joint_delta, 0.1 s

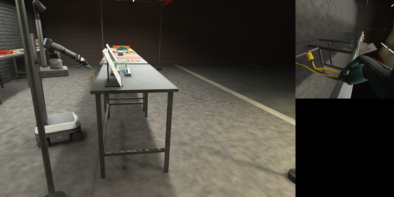R joints 110 62 76 138 -20 10 -125, 423 -93 834, 69 -18 -71, 25 97 0, 0, tips 13 34 105, 14 45 106, 5 38 52. Torso joints 487. Base. Camera 20 -2366 1203, 43 85 -31, 90 -44 2

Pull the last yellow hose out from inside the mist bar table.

R503495507500507503500500t501517493i503481492m500500500 T522
